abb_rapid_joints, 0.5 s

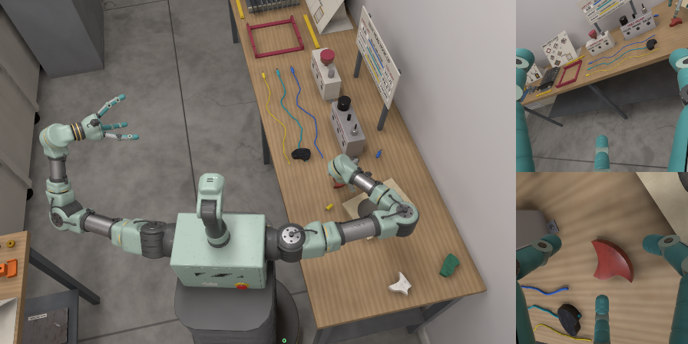R joints 86 80 -93 125 -150 95 62, 443 -447 80, 39 -23 -89, -67 59 -44, 95, tips 0 -55 147, 48 28 146, -48 28 146. L joints 49 72 1 98 -81 93 -149, 447 364 435, 51 -82 -25, -86 -51 -7, 142, tips 0 82 147, 71 -41 147, -71 -41 147. Torso joints 386. Base. Camera -457 -197 1575, 52 7 -85, 5 -100 -5
T_ROB_R: MoveAbsJ [85.8,79.8,-93.3,125.4,-150.1,94.6,61.8], vmax, fine, tool0;
T_ROB_R: g_MoveTo 94.9;
T_ROB_R: Set_thumb [0.0,-55.3,146.5];
T_ROB_R: Set_index [47.8,27.6,146.2];
T_ROB_R: Set_middle [-48.3,28.1,146.5];
T_ROB_L: MoveAbsJ [49.2,71.7,1.3,97.9,-80.9,93.0,-148.8], vmax, fine, tool0;
T_ROB_L: g_MoveTo 142.1;
T_ROB_L: Set_thumb [0.0,82.0,146.6];
T_ROB_L: Set_index [71.1,-41.0,146.5];
T_ROB_L: Set_middle [-71.1,-41.1,146.5];
Set_torso [386.5];
Set_base [0.0,0.0,0.0];

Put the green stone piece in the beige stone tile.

T_ROB_R: MoveAbsJ [89.1,100.7,-93.9,132.2,-155.3,97.9,81.4], vmax, fine, tool0;
T_ROB_R: g_MoveTo 95.2;
T_ROB_R: Set_thumb [0.0,-55.1,146.5];
T_ROB_R: Set_index [47.9,27.5,146.1];
T_ROB_R: Set_middle [-48.3,28.2,146.4];
T_ROB_L: MoveAbsJ [49.6,71.8,0.8,97.8,-80.8,92.9,-148.9], vmax, fine, tool0;
Set_base [-0.1,0.0,0.0];
